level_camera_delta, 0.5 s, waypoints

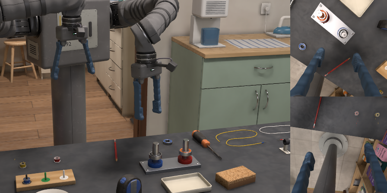R -235 400 1424, 0 100 0, -81 0 -59, 124. L 22 487 1299, 6 100 -5, -67 0 -74, 70. Camera 668, 1 32 95, 100 -3 0

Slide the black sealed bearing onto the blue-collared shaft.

done
